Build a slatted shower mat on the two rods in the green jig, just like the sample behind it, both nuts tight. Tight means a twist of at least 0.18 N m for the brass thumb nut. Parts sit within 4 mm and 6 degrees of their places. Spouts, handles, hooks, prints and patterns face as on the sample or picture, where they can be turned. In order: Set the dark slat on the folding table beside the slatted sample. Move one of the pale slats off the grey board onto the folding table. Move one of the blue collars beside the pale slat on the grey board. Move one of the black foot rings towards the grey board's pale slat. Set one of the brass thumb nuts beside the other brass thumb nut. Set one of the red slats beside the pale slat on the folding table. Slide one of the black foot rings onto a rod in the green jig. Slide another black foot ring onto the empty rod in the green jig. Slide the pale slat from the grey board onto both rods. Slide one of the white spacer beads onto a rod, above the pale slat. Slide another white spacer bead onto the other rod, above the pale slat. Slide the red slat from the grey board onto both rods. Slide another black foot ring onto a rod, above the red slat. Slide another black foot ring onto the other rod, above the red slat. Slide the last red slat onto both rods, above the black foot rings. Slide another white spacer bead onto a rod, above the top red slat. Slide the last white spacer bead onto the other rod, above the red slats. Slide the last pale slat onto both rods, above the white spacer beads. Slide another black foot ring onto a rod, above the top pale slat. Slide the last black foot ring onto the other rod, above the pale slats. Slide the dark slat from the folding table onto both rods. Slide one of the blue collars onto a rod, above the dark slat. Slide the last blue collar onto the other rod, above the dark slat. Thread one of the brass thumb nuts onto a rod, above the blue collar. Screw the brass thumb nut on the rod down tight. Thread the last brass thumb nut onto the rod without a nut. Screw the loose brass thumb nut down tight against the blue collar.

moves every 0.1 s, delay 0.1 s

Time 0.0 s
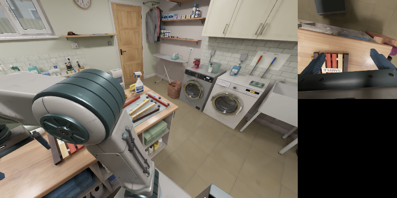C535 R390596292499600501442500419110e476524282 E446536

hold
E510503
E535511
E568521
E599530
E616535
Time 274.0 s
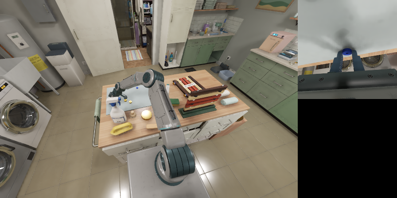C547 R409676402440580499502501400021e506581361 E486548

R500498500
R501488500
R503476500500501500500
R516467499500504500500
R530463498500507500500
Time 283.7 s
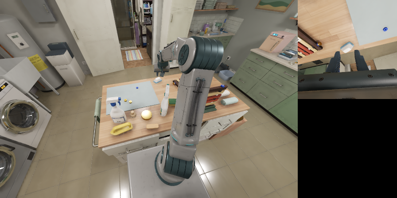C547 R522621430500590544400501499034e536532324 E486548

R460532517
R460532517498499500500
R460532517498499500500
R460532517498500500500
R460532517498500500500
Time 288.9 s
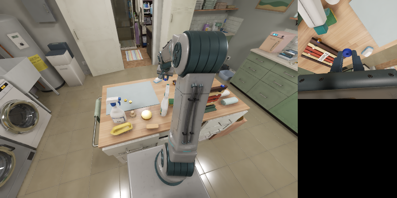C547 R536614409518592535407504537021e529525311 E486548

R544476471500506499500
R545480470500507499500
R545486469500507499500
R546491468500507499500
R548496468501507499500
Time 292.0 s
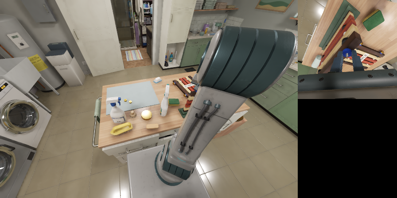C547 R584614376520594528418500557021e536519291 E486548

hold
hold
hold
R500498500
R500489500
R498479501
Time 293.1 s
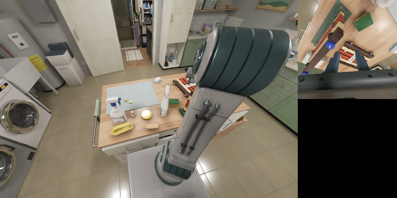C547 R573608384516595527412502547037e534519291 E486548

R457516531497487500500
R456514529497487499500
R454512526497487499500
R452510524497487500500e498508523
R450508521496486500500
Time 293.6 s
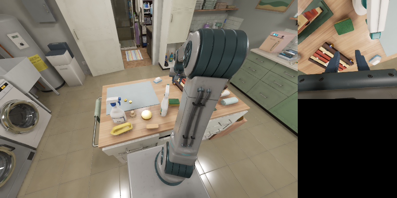C547 R549616400511596524403505524037e533523305 E486548

R450505517496484500500
R449505513496483500500
R449508509496483500500
R449513506496484500500
R449518504496485500500
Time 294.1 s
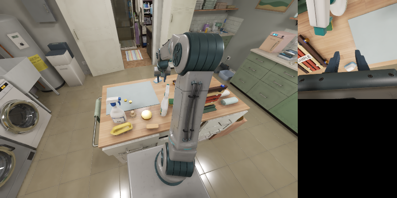C547 R525619407506598520400507497037e530527315 E486548

R450522503496486500500
R451524502497487500500
R452526501497489500500
R452527500497489500500
R453529499497489500500
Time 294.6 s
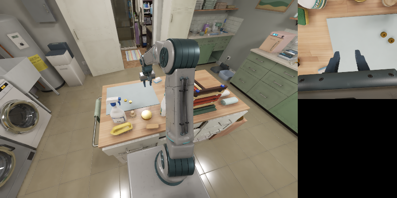C547 R496632409502599513405506470037e522533327 E486548

R454529499497488500500
R454529499497487500500
R454529499497487500500
R455530499497487500500
R455529499497487500500
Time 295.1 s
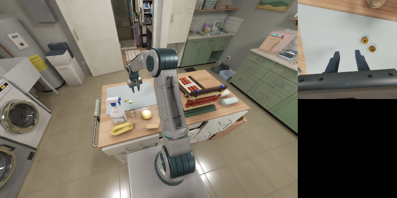C547 R471648408501600507414504449037e512544338 E486548

R455529499497487500500e479531521
R457528499497487500500
R461525499497488500500
R471518499498491500500
R480512499499494500500
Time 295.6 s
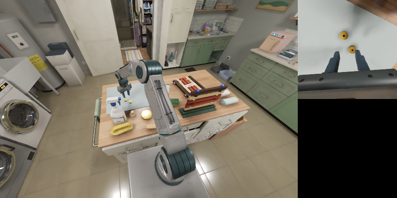C547 R449662408500600501428501431037e500560348 E486548

R491506500
hold
hold
hold
hold
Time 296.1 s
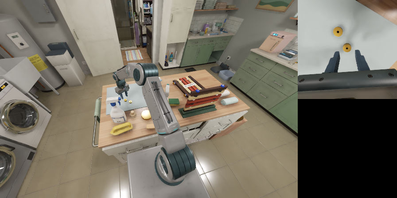C547 R445664408500600501431501428037e496565350 E486548

R500508500
R500516500
R500522500
R500522500
R500518500
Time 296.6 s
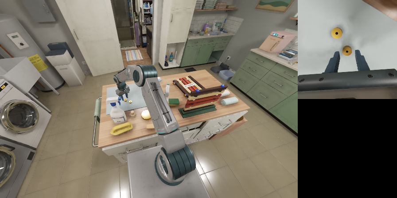C547 R445671408500600501431501428037e495567351 E486548

R500514499
R500508500
hold
hold
hold
R500500500500500500478
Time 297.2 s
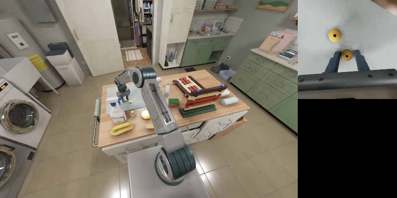C547 R445676408500600501431501428037e494571353 E486548

hold
hold
hold
R501493500
R501481500500499500500
R508470500500496500500
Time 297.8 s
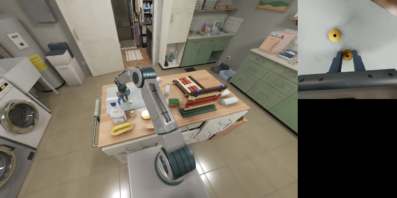C547 R445676408500600501431501428025e494570352 E486548

R521464500500492500500
R535464500499491500500
R546468500499491500500
R551473500500491500500
R551475500500491500500
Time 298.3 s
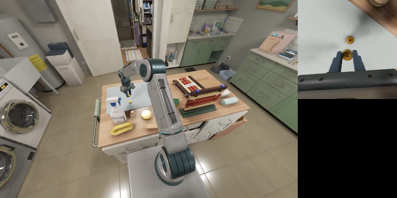C547 R458659408500600500440501420025e506557348 E486548

R552475501500491500500
R552475501499491500500
R552475500499491500500
R551475500500491499500
R551475500500491499500e531485485
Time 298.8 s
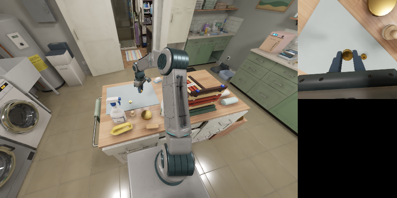C547 R486645408500600500455500411025e524545341 E486548

R552475501500491500500e530487485
R553475501500491500500e527488484
R551475500500491500500
R551475500500490500500
R551475501500490500500
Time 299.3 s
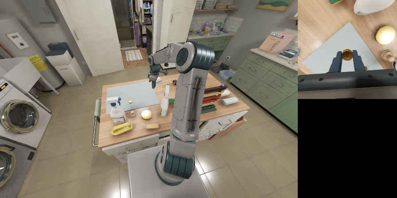C547 R514632408501600501470501405025e539538332 E486548

R552475501500491500500
R551475501500491500500
R551475501500491499500
R552475500500491499500
R552475500500491500500
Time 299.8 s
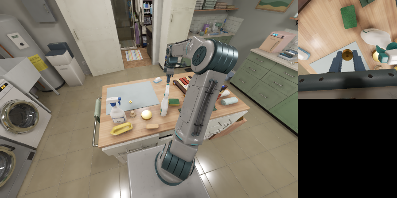C547 R541619408501600501487501401025e549535325 E486548

R552476500500490500500
R553479498499490500500
R553482495499491500500
R554486492500491499500
R555490489501490499500
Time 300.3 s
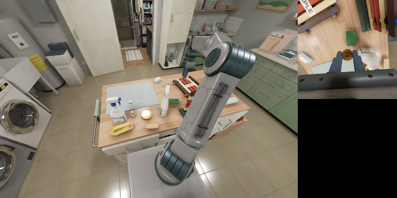C547 R569607407501600500505500400025e559536321 E486548

R555495486500490500500
R555498483500491500500
R555500482500491500500
R553500481500491500500e524509491
R553501482500491500500e525511492
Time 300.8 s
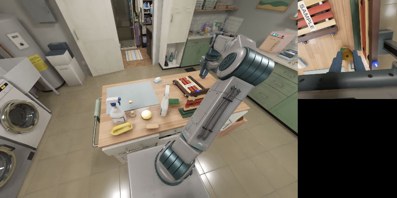C547 R599604399501600500523500403025e569538317 E486548

R555501483500491499500
R552502483500491500500
R549504484500491500500
R538508487500493500500
R523513492500496499500
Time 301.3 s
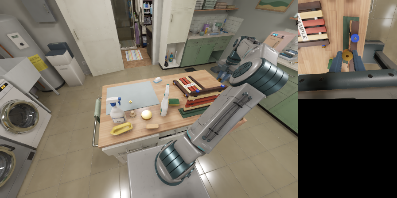C547 R627605390501600500539499408025e582545314 E486548

R509512497
R502506499
hold
hold
hold
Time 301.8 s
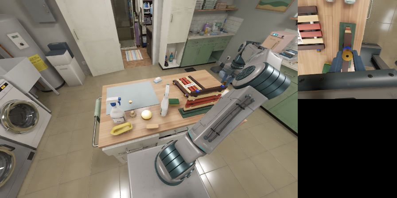C547 R633609388502600500542499409025e585548314 E486548

R499500501
R499502501
R500504500
R500505500
R500505499
R499504500
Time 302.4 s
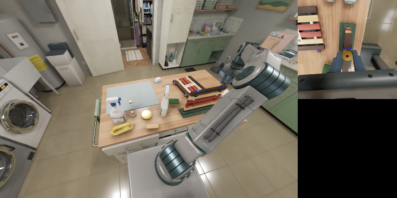C547 R633611388502600500542499409025e585548314 E486548

R500503500
R500502500
R500502500
hold
hold
R500501500500521500500
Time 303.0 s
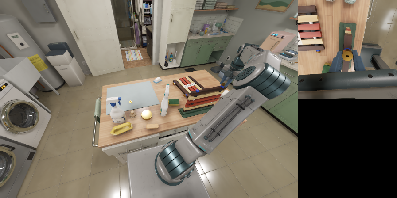C547 R633612388502600500542499409025e586548314 E486548

R500501500500543500500
R500501501500553500500
R500501501500553500500
R500501500500553500500
R500501500500553500500
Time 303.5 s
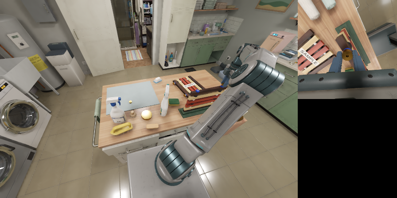C547 R633612388501600500474500403025e582547316 E486548

R500501500500553500500
R500501501500553500500
R500501501500552500500e495499504
R500501500500552500500
R500501500500553500500
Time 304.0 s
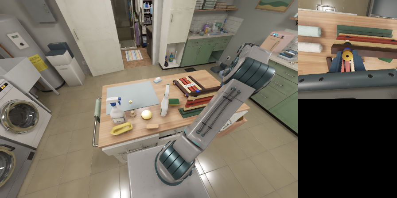C547 R633612388501600499406501467025e579546320 E486548

R500501500500553500500
R500501500500553500500
R500501500500553500500
R500501500500553500500
R500501500500552500500
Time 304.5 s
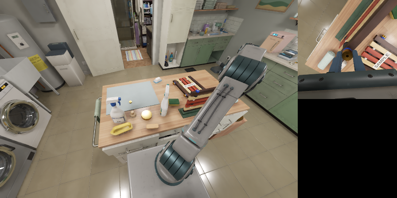C547 R633612388501600500419501559025e575545323 E486548

R500501500500552500500
R500501500500553500500
R500501500500553500500
R500501500500553500500
R499501500500553500500
